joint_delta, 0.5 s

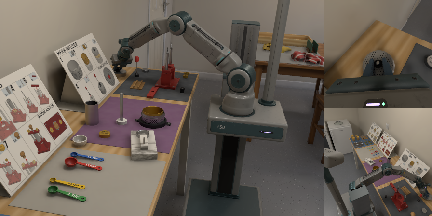R joints 105 51 -9 73 -39 25 -115, -279 -682 37, -54 -40 -74, -60 80 0, 25. Torso joints 465. Base. Camera 1668 -102 651, -91 -14 -39, -17 98 4

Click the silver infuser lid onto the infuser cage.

R504468514508505523480475 B500500500
